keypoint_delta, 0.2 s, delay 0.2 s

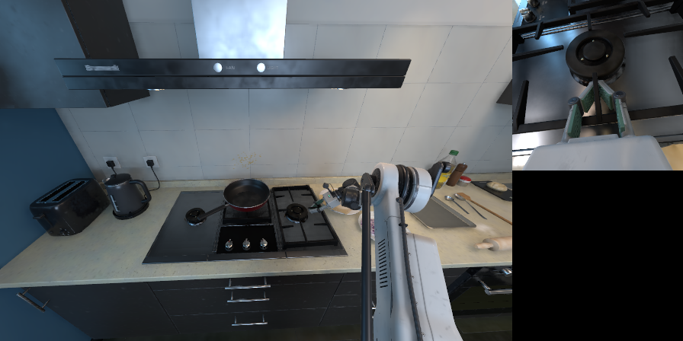R 312 694 717, -78 62 -3, -4 0 100, 0. Base. Camera 726, 0 51 86, 100 0 0

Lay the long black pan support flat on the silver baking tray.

R517425494491488505493488514 B500500500
